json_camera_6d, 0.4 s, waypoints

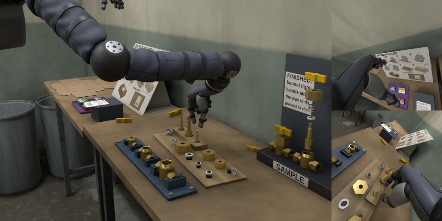R 97 33 1079, 0 94 35, -49 -30 82, 10, tips 15 29 124, 16 64 126, 6 44 74, -10 40 66, -21 39 60. L -215 -420 1432, 2 95 30, -48 27 -83, 96, tips 15 12 123, 21 -106 124, 4 -106 125, -13 -107 122, -28 -104 102. Base. Camera 448, -3 -95 -30
{"right": {"position": [0.097, 0.033, 1.079], "rotation": [-0.871, 0.167, -0.462, -0.492, -0.302, 0.817], "gripper": 0.010, "thumb": [0.015, 0.029, 0.124], "index": [0.016, 0.064, 0.126], "middle": [0.006, 0.044, 0.074], "ring": [-0.010, 0.040, 0.066], "little": [-0.021, 0.039, 0.060]}, "left": {"position": [-0.215, -0.420, 1.432], "rotation": [0.877, 0.123, -0.465, -0.480, 0.273, -0.834], "gripper": 0.096, "thumb": [0.015, 0.012, 0.123], "index": [0.021, -0.106, 0.124], "middle": [0.004, -0.106, 0.125], "ring": [-0.013, -0.107, 0.122], "little": [-0.028, -0.104, 0.102]}, "base": [0.000, 0.000, 0.000]}

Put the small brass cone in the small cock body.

{"right": {"position": [0.098, 0.068, 1.091], "rotation": [-0.871, 0.169, -0.461, -0.491, -0.301, 0.817], "gripper": 0.009, "thumb": [0.015, 0.029, 0.124], "index": [0.015, 0.065, 0.126], "middle": [0.006, 0.043, 0.074], "ring": [-0.010, 0.040, 0.066], "little": [-0.021, 0.039, 0.059]}, "left": {"position": [-0.215, -0.420, 1.432], "rotation": [0.877, 0.122, -0.465, -0.480, 0.273, -0.834], "gripper": 0.096, "thumb": [0.015, 0.012, 0.123], "index": [0.021, -0.106, 0.124], "middle": [0.004, -0.106, 0.125], "ring": [-0.013, -0.107, 0.122], "little": [-0.028, -0.104, 0.102]}, "base": [0.000, 0.000, 0.000]}
